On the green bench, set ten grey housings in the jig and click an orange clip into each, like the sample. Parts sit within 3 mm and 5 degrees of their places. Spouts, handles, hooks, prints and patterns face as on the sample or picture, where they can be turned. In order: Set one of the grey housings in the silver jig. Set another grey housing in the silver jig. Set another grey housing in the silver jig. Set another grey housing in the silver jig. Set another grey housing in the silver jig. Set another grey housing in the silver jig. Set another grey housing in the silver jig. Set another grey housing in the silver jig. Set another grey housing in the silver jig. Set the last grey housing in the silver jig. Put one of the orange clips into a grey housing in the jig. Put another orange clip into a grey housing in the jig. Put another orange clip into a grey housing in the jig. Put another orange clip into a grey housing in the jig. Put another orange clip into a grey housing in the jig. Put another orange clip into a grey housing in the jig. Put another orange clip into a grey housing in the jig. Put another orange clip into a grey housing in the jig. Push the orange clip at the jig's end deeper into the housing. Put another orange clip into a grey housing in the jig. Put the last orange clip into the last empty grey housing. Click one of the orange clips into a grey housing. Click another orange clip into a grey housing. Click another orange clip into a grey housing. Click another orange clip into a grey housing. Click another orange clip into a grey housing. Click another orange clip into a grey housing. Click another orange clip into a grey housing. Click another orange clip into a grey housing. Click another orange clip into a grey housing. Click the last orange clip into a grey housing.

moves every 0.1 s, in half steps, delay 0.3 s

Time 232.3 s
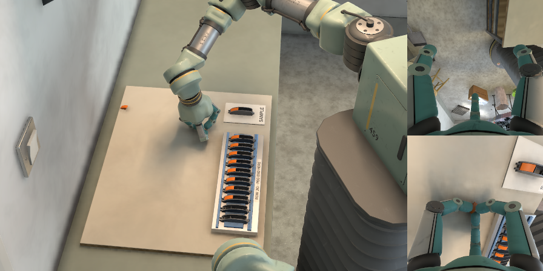C545 R501819572522596518589487456009t500486633i509505631m489508633e530724604 L515753377500600500469500595142t500582647i571459647m429459647e581699353

Ri505503501
Rt500498499i504502501
Rt500500499m499500499
Rm500499499
hold
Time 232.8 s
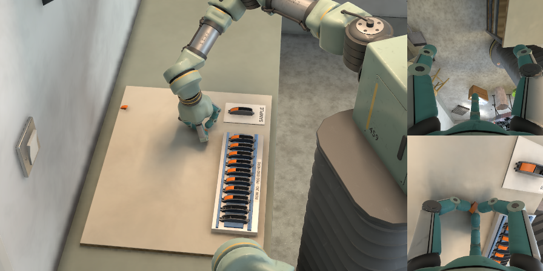C545 R501819572522596518589487456018t500482633i513508632m485510633e530724604 L515753377500600500469500595142t500582647i571459647m429459647e581699353

R502494499
R502486499i501500500
R499478498500512506500
R499470496500532515500
R498472494497560526500
R495478491493586535500
R494488491489596536500
